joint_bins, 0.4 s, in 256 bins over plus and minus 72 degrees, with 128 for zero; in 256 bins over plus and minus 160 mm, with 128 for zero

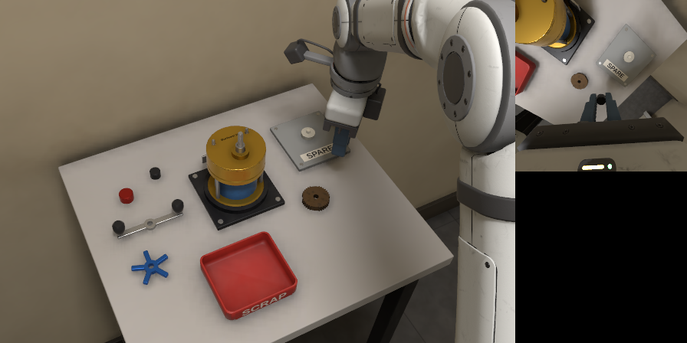R joints 19 31 96 0 53 -64, 585 -186 86, 0 0 -100, 70 -71 0, 16. Torso joints 368. Camera 92 220 763, 56 -30 -77, -44 -90 3

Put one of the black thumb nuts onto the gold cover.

117 125 119 128 139 53 1 128
